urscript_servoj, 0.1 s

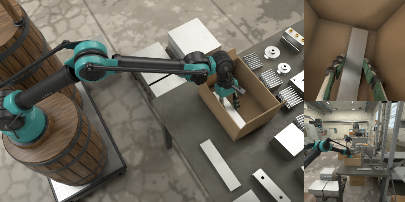R joints -71 63 114 -25 82 73, 601 771 29, 43 0 -90, 0 -100 0, 49. Camera 931 319 1156, -43 14 -89, 48 87 -9
servoj([-1.2380, 1.0971, 1.9932, -0.4285, 1.4275, 1.2742])
rq_move(147)

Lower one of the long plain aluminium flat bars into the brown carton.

servoj([-1.2380, 1.0984, 1.9937, -0.4279, 1.4284, 1.2734])
rq_move(114)
